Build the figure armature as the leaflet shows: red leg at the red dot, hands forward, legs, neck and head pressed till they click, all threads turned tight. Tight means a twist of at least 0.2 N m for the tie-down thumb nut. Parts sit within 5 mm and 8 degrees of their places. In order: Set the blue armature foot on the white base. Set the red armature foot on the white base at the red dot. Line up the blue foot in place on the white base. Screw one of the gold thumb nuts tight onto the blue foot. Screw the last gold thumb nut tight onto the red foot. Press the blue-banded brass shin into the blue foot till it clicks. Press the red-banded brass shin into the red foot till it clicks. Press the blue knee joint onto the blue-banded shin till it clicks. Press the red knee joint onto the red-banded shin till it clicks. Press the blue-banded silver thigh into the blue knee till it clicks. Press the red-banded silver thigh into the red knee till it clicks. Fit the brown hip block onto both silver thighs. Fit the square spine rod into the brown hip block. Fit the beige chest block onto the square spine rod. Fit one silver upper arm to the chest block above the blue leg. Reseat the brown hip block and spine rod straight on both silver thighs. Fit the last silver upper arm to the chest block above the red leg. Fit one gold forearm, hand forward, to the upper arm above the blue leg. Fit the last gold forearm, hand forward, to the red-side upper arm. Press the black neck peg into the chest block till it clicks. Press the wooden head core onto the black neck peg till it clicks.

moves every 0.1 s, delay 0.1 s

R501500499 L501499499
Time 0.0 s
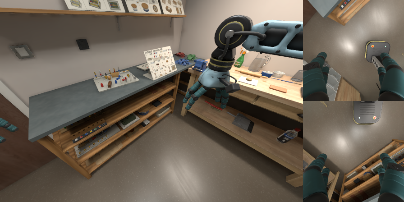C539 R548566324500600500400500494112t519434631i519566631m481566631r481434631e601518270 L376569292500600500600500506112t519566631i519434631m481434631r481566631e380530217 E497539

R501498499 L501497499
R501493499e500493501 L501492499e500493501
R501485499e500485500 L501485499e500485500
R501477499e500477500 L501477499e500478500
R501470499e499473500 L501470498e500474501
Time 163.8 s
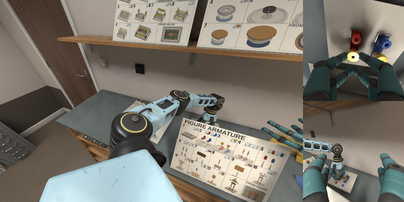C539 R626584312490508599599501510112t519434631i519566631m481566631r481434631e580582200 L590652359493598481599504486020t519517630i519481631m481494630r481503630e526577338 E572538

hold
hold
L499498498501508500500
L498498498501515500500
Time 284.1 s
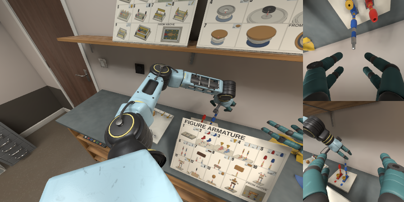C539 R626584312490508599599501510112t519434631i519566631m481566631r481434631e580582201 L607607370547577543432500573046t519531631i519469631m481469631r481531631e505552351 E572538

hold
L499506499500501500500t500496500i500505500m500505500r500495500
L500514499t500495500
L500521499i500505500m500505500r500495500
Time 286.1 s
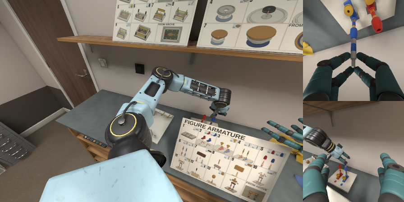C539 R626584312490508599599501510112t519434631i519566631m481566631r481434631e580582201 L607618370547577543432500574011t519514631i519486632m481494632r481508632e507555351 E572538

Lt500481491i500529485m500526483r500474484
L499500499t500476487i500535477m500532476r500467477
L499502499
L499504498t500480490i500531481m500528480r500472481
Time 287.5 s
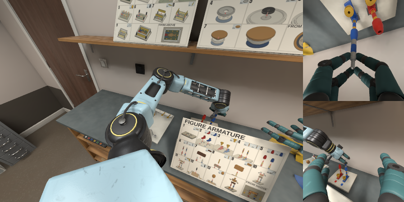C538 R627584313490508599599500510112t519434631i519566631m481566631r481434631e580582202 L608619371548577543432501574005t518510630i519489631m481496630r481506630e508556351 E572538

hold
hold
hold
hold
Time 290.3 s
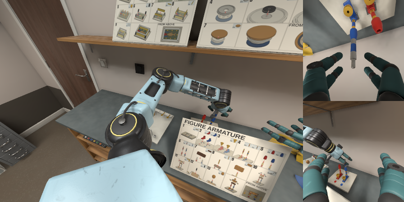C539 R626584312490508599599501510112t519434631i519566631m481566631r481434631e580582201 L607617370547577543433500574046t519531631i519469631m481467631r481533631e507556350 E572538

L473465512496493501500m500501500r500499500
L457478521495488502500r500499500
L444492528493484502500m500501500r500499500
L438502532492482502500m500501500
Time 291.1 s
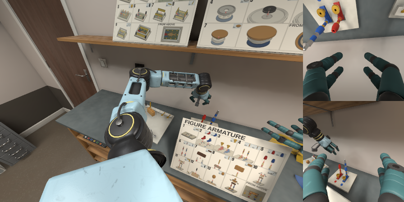C539 R626584312490508599599501510112t519434631i519566631m481566631r481434631e580582201 L576609387531584544413506549046t519531631i519469631m481468631r481532631e484557354 E572538

L432513534495479503500
L432513535496479503500
L432512535497479503500
L433512535497479503500
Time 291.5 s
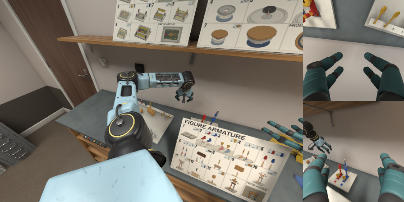C539 R626584312490508599599501510112t519434631i519566631m481566631r481434631e580582201 L553614399518588545404506527046t519531631i519469631m481468631r481532631e470561353 E572538

Re499499502 L433512534498479503500e475511492
L433513533498479503500
L433513533499479502500
L433513534500478503500
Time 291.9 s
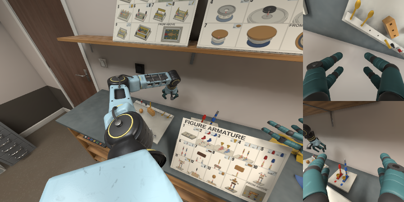C539 R627584312490508599599501510112t519434631i519566631m481566631r481434631e580582201 L530619411504589545400504502046t519531631i519469631m481468631r481531631e461565350 E572538

L433512534501479503500
L433512534502479503500
L433512534503479503500e493504496
L434512534503479502500e497503498
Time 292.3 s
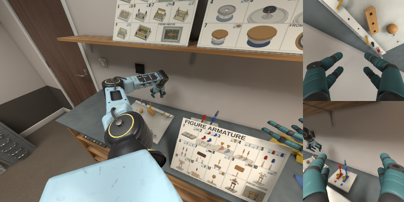C539 R627584312490508599599501510112t519434631i519566631m481566631r481434631e580582201 L507623423491589544403501478046t519531631i519469631m481468631r481531631e455566347 E572538

L436512533504480502500e501503500
L438514531505481502500
L443517528505482503500
L451519524505485503500
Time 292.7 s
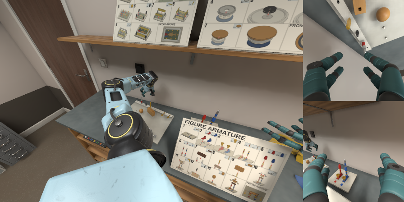C539 R627584312490508599599501510112t519434631i519566631m481566631r481434631e580582201 L485629434478587544410500455046t519531631i519469631m481468631r481531631e454568347 E572538

L465519517504489502500
L478517511503494501500
L489510505
hold
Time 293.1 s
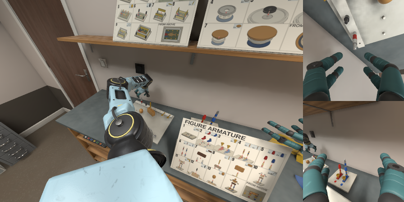C539 R627584312490508599599501510112t519434631i519566631m481566631r481434631e580582201 L473636440471585544417500445046t519531631i519469631m481468631r481531631e458567348 E572538

hold
hold
L499507497500499500500t500495500i500505500m500505500r500495500
L499515496
L499521497t500495500i500505500m500505500r500495500
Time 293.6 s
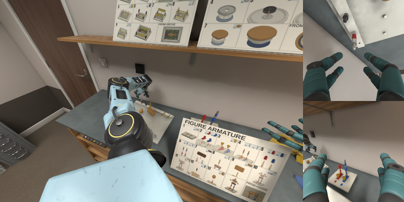C539 R627584312490508599599501510112t519434631i519566631m481566631r481434631e580582201 L472637441471585544417500444045t519530631i519469631m481469631r481531631e459567349 E572538

L499521497t500495500i500505500m500505500r500495500
L499518498t500495500i500505500m500505500r500495500
L499513497t500495500i500505500m500505500r500495500
L499507497t500495500i500505500m500505500r500495500
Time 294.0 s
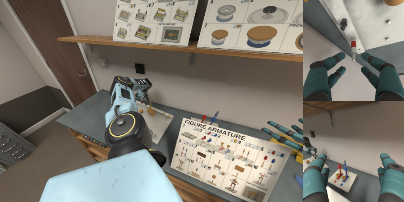C539 R627584312490508599599501510112t519434631i519566631m481566631r481434631e580582201 L472645440470585544417500444032t519523631i519475631m481475631r481525631e463566350 E572538

L499502497t500495500i500505500m500505500r500495500
L500499498500500500500t500495500i500505500m500505500r500495500
Lt500495500i500505500m500505500r500495500
Lt500495500i500505500m500505500r500495500
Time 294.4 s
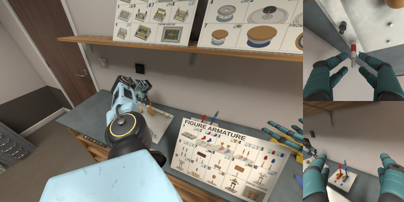C539 R627584312490508599599501510112t519434631i519566631m481566631r481434631e580582201 L472647440470585544417500444020t519518631i519481631m481480631r481519631e465566351 E572538

Lt500495500i500505500m500505500r500495500
Lt500495500i500505500m500505500r500495500
Lt500495500i500505500m500505500r500495500
Lt500500499i500501500m500505500r500495500
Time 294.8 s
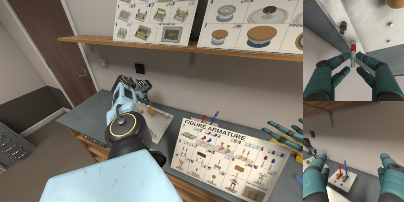C539 R627584312490508599599501510112t519434631i519566631m481566631r481434631e580582201 L472647441470585544417500444011t519512631i519485631m481486631r481514631e465566351 E572538

Lt500501499i500500499m500505500r500495500
Lm500505500r500495500
Lm500505500r500495500
Lt500496499i500507498m500505498r500495498
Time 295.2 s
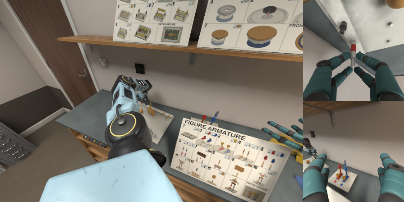C539 R627584312490508599599501510112t519434631i519566631m481566631r481434631e580582201 L472647441470585544417500444011t519513631i519485631m481491631r481509631e465566351 E572538

Lt500487495i500521491m500517490r500483490
Lt500480489i500532482m500528480r500472480
Lt500478487i500534478m500531477r500469477
L499498497t500478488
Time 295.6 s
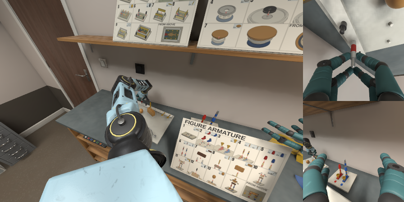C539 R627584312490508599599501510112t519434631i519566631m481566631r481434631e580582201 L472647441470585544417500444007t519511630i519488631m481495630r481505630e465566351 E572538

hold
hold
hold
L500490497
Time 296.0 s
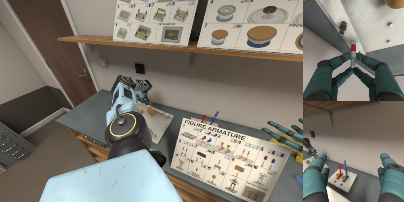C539 R627584312490508599599501510112t519434631i519566631m481566631r481434631e580582201 L472647440470585544417500444006t519510630i519488631m481495630r481505630e465566351 E572538

L501481496
L504467494500501500500
L509457491500503500500
L520453486499506500500
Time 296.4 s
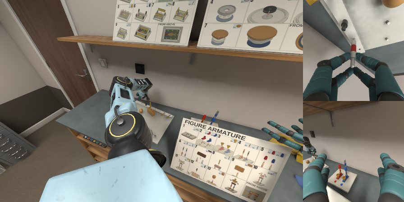C539 R627584312490508599599501510112t519434631i519566631m481566631r481434631e580582200 L473642440470585544417500444006t519510630i519488631m481495630r481505630e461566350 E572538

L531455481498508500500
L542460475498510500500
L549465471498512499500
L554470468498514499500
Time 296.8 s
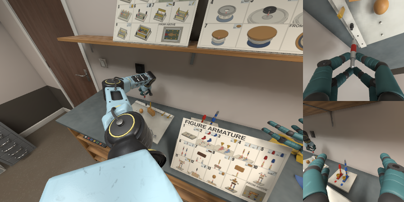C539 R627584312490508599599501510112t519434631i519566631m481566631r481434631e580582201 L483627435475586544413500451006t519510630i519488631m481495630r481505630e454566347 E572538

L557474467497515499500
L560478465497516499500
L563481464497516499500
L564483463498517499500
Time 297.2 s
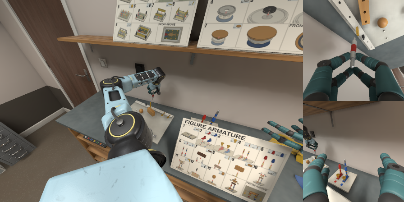C539 R627584312490508599599501510112t519434631i519566631m481566631r481434631e580582201 L502617424483587546406500467006t519510630i519488631m481495630r481505630e454565347 E572538

L564485463498517499500
L564487462499517499500
L564489462499517499500
L565490462500517499500
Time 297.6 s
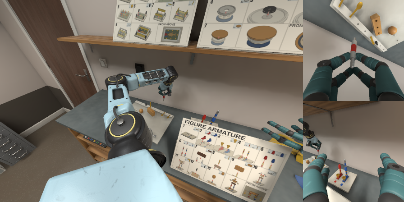C539 R627584312490508599599501510112t519434631i519566631m481566631r481434631e580582201 L524612413493588547401500485006t519510630i519488631m481495630r481505630e460563350 E572538

L564492462500517499500
L565495462500517499500
L564497462501517499500
L564498462502516499500
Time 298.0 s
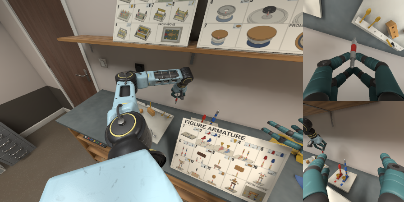C539 R627584312490508599599501510112t519434631i519566631m481566631r481434631e580582201 L547609400503588548400500505006t519510630i519488631m481495630r481505630e471561353 E572538

L564499462502516499500e546490502
L564500462502516499500e549490500
L563500463503516499500e549490497
L559502465503516499500e548492494
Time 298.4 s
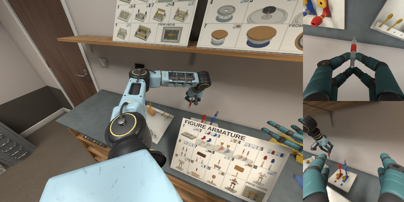C539 R626585312490508599599501510112t519434631i519566631m481566631r481434631e580582201 L569610388512587548403500524006t519510630i519488631m481495630r481505630e486558354 E572538

L553502469503514499500t500480489i500534477
L540503476503511499500
L528504483502508499500
L514503490
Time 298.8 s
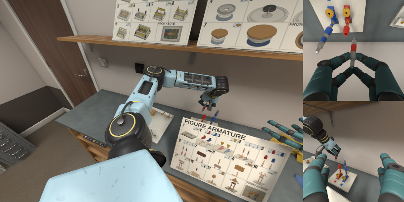C539 R626584312490508599599501510112t519434631i519566631m481566631r481434631e580582201 L588610378520585549408499539006t519510630i519488631m481495630r481505630e500554352 E572538

L506501495
hold
hold
L499499498
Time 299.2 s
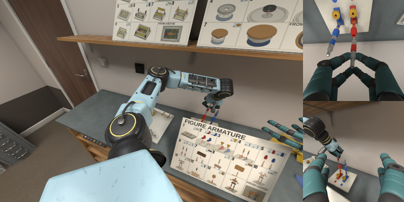C539 R626584312490508599599500510112t519434631i519566631m481566631r481434631e580582201 L592611376523585548410499543006t519510630i519488631m481495630r481505630e503555351 E572538

hold
L498500499500500498500
L497501501498500495500
L497502502498500494500
L497503502
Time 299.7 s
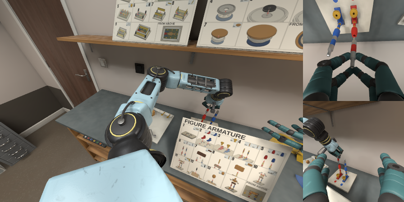C538 R626584312490508599599501510112t519434631i519566631m481566631r481434631e580582201 L592611376525584548410502543006t519510630i519488631m481495630r481505630e502555352 E572538

L499505500
L499506499
L499506498
L499506498
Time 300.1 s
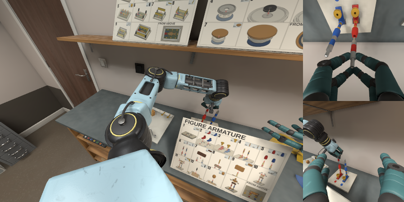C539 R626584312490508599599501510112t519434631i519566631m481566631r481434631e580582201 L592613376527584547410505543006t519510630i519488631m481495630r481505630e501556352 E572538

L499506498
L499505499
L499505499
L499505499
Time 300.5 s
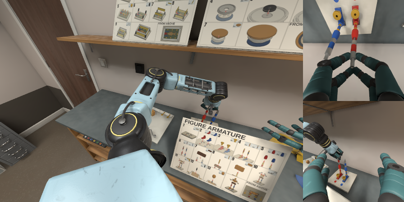C539 R626584312490508599599501510112t519434631i519566631m481566631r481434631e580582201 L592615376527584547410506543006t519510630i519488631m481495630r481505630e501557352 E572538

L499505498
hold
hold
hold
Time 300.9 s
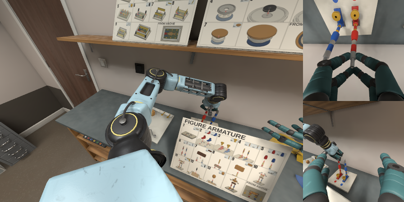C539 R626584312490508599599501510112t519434631i519566631m481566631r481434631e580582201 L592617376527584547410505543006t519510630i519488631m481495630r481505630e501557352 E572538

hold
hold
hold
L499499500t500481490
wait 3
